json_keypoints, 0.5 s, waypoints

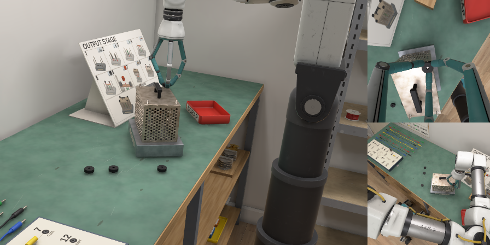R 455 -361 174, 0 0 -100, -99 15 0, 19, tips 0 -17 197, 12 5 197, -15 9 198. Base. Camera 8 906 560, 27 -89 -36, -94 -32 9
{"arm": {"points": [455.2, -360.6, 294.3, 474.3, -364.1, 174.3, 436.1, -358.3, 174.3], "thumb": [0.0, -16.9, 197.0], "index": [11.9, 5.0, 197.3], "middle": [-14.6, 9.1, 197.8]}, "base": [0.0, 0.0, 0.000]}

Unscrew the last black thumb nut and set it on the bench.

{"arm": {"points": [454.6, -358.1, 294.9, 460.0, -348.1, 174.9, 448.5, -368.6, 174.9], "thumb": [0.0, -4.3, 192.5], "index": [-8.2, -1.7, 189.3], "middle": [6.8, -3.1, 189.0]}}
